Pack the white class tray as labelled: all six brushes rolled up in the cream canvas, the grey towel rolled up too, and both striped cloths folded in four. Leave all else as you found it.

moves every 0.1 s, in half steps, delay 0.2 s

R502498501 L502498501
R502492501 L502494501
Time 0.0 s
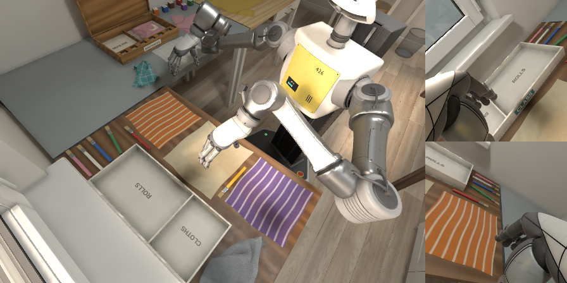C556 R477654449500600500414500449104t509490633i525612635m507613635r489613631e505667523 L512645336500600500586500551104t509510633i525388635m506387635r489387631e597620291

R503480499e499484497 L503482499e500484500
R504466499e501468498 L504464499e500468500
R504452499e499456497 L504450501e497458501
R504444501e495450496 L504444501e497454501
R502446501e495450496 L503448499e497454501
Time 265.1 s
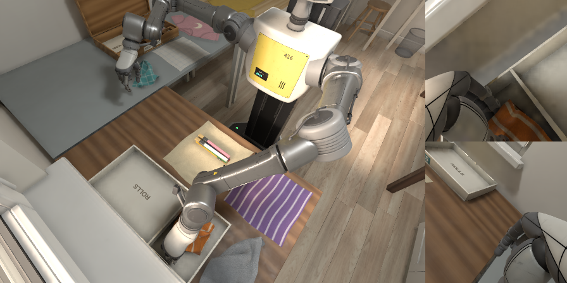C556 R421665431500600500458500409031t513518634i516584635m507547580r489543571e455620539 L482688277509599511562486577027t515471635i525428636m506428636r489428631e571600323

hold
L497496495495500503500
L495494490491500508500t500501500r500499500
L495494490491500510500
L498492493491500510500i500499500m500499500
L499492497491500508500
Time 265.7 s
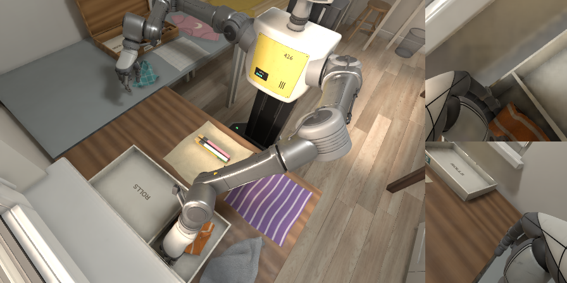C556 R421665431500600500458500409031t513518634i516584635m507547580r489543571e455620539 L480687275505600507562491578026t515471634i525428635m506428635r489427631e571599323

L501488498491500508500t500501500i500499500r500499500
L504484501491500508500i500499500m500499500
L509476505492500506500t500502500i500499500m500499500r500498500
L510468507494502506500i500498500m500499500
L512464508494502506500m500499500
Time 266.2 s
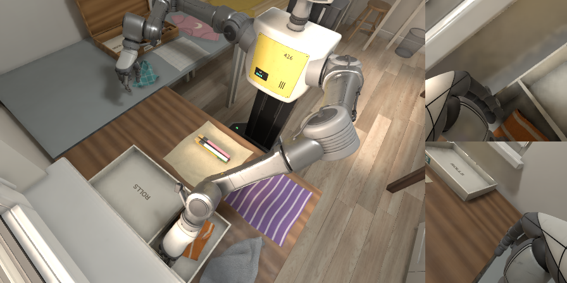C556 R421665431501600500458500409031t513518634i516584635m507547580r489543571e455620539 L480684274499600498562502578029t515472634i525427635m506427635r489426631e574596322

L516464509494502504500t500502500i500498500m500498500r500498500
L516464509497502503500
L520466511499504502500t500502500i500499500m500498500r500498500
L527470513500506500500i500499500
L537474516502506501500t500502500i500498500m500498500r500499500
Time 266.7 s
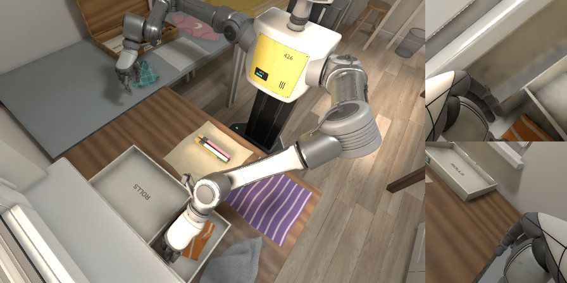C556 R421665431501600500458500409031t513518634i516584635m507547580r489543571e455620539 L482675276494600493564509577034t515474634i525424635m507424635r489423631e582589320

L545472517502508501500
L555474518503512499500t500502500i500498500m500498500r500498500e548468494
L563474520503514497500e556464497
L572476523503516497500t500502500i500499500r500498500e570472493
L580478526503518497500i500499500m500499500e584486487
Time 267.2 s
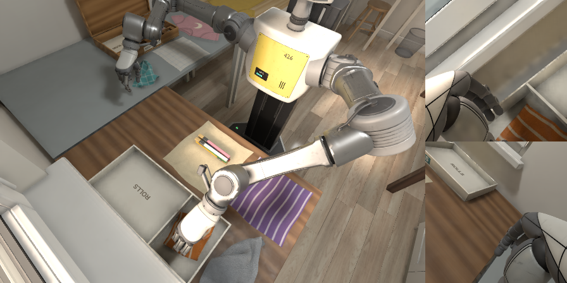C556 R421665431501600500458500409031t513518634i516584635m507547580r489543571e455620539 L494668281494600494570508571039t514476634i525422635m507422635r489421631e596580318

L586478526504520495500t500502500i500498500m500498500r500499500e588486493
L592480528506520494500r500499500
L597480531506522494500t500502500r500498500e593484505
L595480531507522492500i500499500m500499500e588486507
L563490520506514494500e550488508
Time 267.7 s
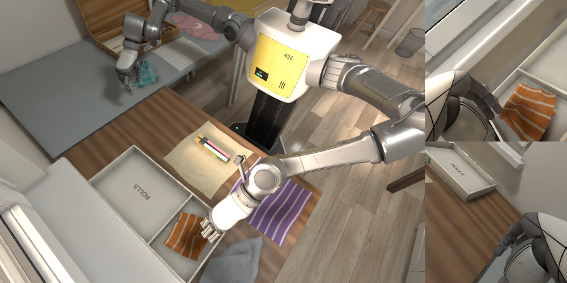C556 R421665431501600500458500409031t513518634i516584635m507547580r489543571e455620539 L516662288497600498582504558043t514479634i525420635m507419636r489419631e622576317

Le509492505
hold
L500500500
hold
hold
